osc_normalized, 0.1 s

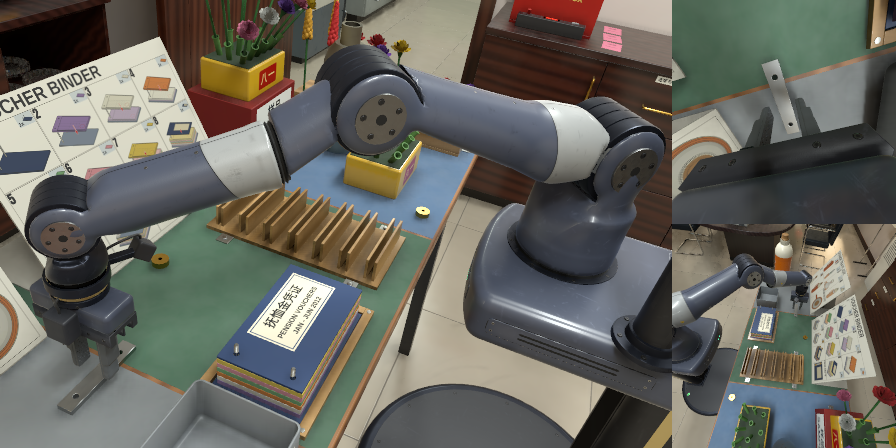R 570 438 34, 0 0 -100, -100 -2 0, 35. Base. Camera 158 784 621, 26 -77 -58, -91 -40 11

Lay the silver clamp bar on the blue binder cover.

[0.000, 0.005, -0.032, 0.000, 0.000, 0.000, 0.36, 0.000, 0.000, 0.000]
